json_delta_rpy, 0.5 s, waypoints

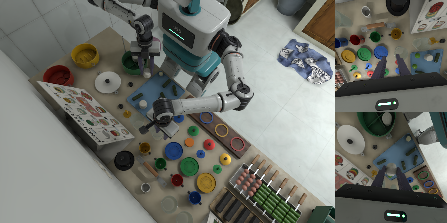R 358 -1 183, 13 12 -98, -69 72 0, 38. L 540 280 178, 0 0 -100, 0 -100 0, 36. Base. Camera 750 466 1045, -32 -26 -91, -69 73 4

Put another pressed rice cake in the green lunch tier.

{"right": {"position": {"x": -14.8, "y": -70.6, "z": 47.2}, "rotation": {"roll": -0.1, "pitch": 0.1, "yaw": 0.4}}, "left": {"position": {"x": 0.0, "y": -0.2, "z": 0.0}}}
